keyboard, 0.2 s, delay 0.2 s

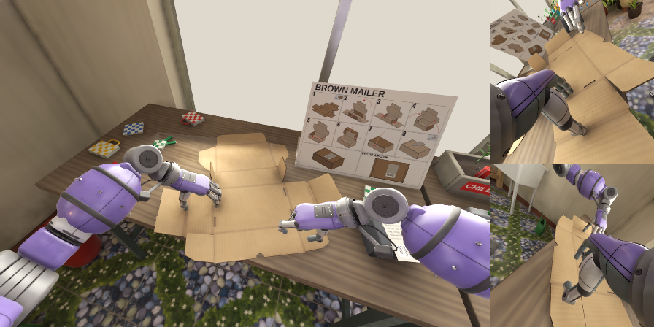R 135 496 227, -20 98 4, -96 -21 19, 35, tips 15 12 112, 15 82 113, 6 43 74, -10 40 66. L -137 512 333, 0 100 0, -99 0 -16, 77, tips 16 0 125, 21 -94 125, 4 -91 125, -12 -95 122. Base. Head -1 45. Camera 530, 0 71 71, 100 0 0

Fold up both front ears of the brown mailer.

L> a19 w7 z2 thumb 0 0 -1
